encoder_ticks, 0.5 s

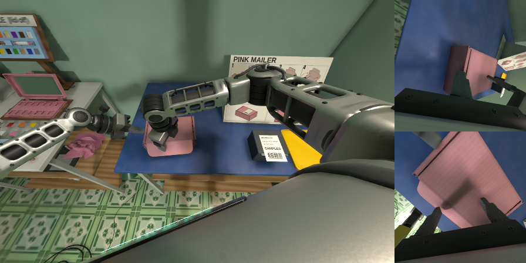R joints 70 15 -94 95 61 -85 37, 415 -10 856, 16 -5 -99, 71 -69 15, 91. L joints 57 41 -78 82 105 -48 13, 494 97 853, 10 -68 -73, -19 -73 65, 0. Torso joints 451. Base. Head -19 55. Camera 106 -24 1313, 54 -19 -82, -33 -95 0
2847,2214,976,3124,2739,1086,2464,91,2700,2517,1157,2976,3238,1504,2197,0,451,0,0,2048,1831,2674

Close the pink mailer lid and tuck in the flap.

2896,2230,1024,3170,2806,1032,2465,90,2699,2513,1151,2970,3230,1505,2199,0,450,0,0,2048,1832,2673
